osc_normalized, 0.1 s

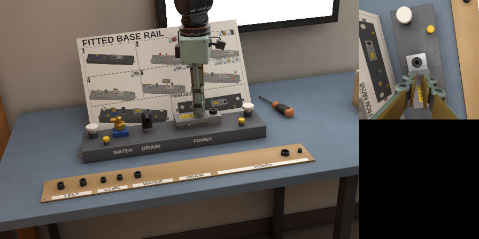R 373 -816 101, 0 0 -100, 30 95 0, 13. Base. Camera 604 395 677, -12 -89 -45, -98 17 -6

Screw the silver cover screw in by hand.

[-0.002, 0.009, -0.001, 0.000, 0.001, 0.238, 0.85, 0.000, 0.000, 0.000]
